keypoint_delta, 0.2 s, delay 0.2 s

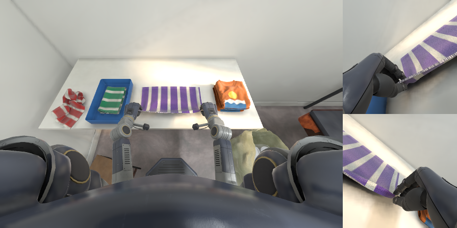R 191 617 355, -3 90 44, -4 -45 89, 0, tips 15 39 125, 21 54 126, 4 51 126, -13 47 122, -28 49 109. L -198 617 354, 2 90 44, -4 44 -90, 0, tips 15 -38 126, 23 -54 126, 3 -51 127, -13 -47 122, -28 -49 109. Base. Head 0 62. Camera 666, 0 88 47, 100 0 0

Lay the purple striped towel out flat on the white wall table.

R500516473501501495501502496t502522492i499487495m501493497r500500500l500501500 L500515472499503495498503496t502477492i498511496m501510495r500500500l500499500 B500500500
